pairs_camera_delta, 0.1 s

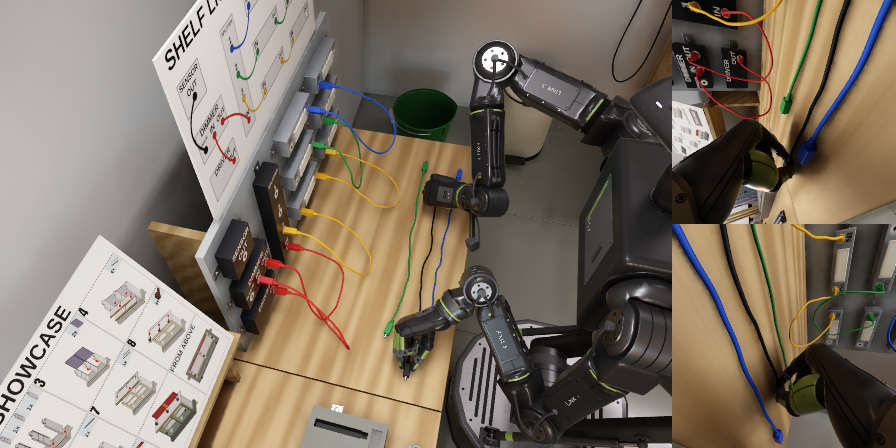R 260 -73 1352, 18 -14 97, -98 -13 17, 0, tips 15 38 124, 16 59 126, 6 44 71, -10 41 62, -21 39 56. L 149 287 1091, -15 97 17, 96 18 -20, 0, tips 15 -38 124, 16 -59 126, 6 -44 69, -10 -40 61, -20 -39 55. Base. Camera 1066, -5 -60 -80

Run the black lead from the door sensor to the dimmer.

R: position x=+1 y=+1 z=+2 rotation rx=-0.2 ry=+0.3 rz=-0.2 thumb thumb_x=+4 thumb_y=+29 thumb_z=-15 index index_x=+7 index_y=-33 index_z=-17 middle middle_x=+0 middle_y=+0 middle_z=-4 ring ring_x=+0 ring_y=+0 ring_z=-4 little little_x=+1 little_y=+1 little_z=-2 | L: position x=+0 y=+0 z=+1 rotation rx=+0.0 ry=+0.1 rz=-0.1 thumb thumb_x=+4 thumb_y=-30 thumb_z=-14 index index_x=+7 index_y=+32 index_z=-16 middle middle_x=+0 middle_y=+0 middle_z=-3 ring ring_x=+0 ring_y=-1 ring_z=-3 little little_x=+0 little_y=+0 little_z=-2 | base forward=+0 left=+0 turn_left=+0.0
